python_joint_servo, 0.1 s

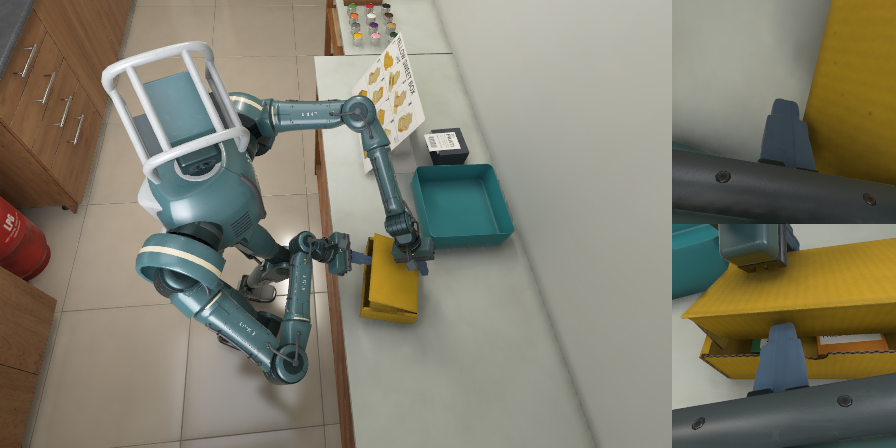R joints 62 24 -91 124 0 -89 83, 452 4 97, 86 20 -47, 24 -97 2, 0. L joints 104 10 -128 79 77 -37 -8, 621 22 70, 54 -17 -82, -84 -4 -54, 0. Torso joints 349. Base. Camera 398 -492 1142, -5 49 -87, 98 20 6
right.servo_j([1.076, 0.419, -1.596, 2.165, -0.004, -1.545, 1.455])
right.gripper.move(0.000)
left.servo_j([1.814, 0.177, -2.239, 1.371, 1.343, -0.650, -0.146])
left.gripper.move(0.000)
torso.move(0.349)
base.move(0.000, 0.000, 0.000)

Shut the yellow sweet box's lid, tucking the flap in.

right.servo_j([1.074, 0.439, -1.599, 2.253, -0.013, -1.613, 1.457])
left.servo_j([1.771, 0.211, -2.185, 1.496, 1.028, -0.794, 0.197])
torso.move(0.348)
